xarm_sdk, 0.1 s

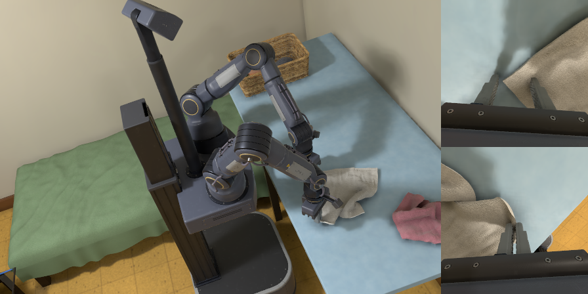R 318 -364 839, 0 1 -100, -79 -62 0, 5. L 370 -144 814, 2 -3 -100, 50 -87 4, 52. Base. Camera 19 -1312 2201, 4 73 -68, 94 -25 -22
right.set_servo_cartesian([318.2, -364.0, 838.5, -179.9, 0.5, -51.8])
right.set_gripper_position(36)
left.set_servo_cartesian([370.4, -144.1, 814.2, 177.9, 0.2, 30.0])
left.set_gripper_position(403)
base.move(0.0, 0.0, 0.0)

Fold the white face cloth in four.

right.set_servo_cartesian([318.3, -364.2, 838.4, -179.9, 0.5, -51.7])
right.set_gripper_position(35)
left.set_servo_cartesian([370.3, -143.5, 811.7, 178.3, 0.3, 30.0])
base.move(-0.1, -0.2, 0.0)
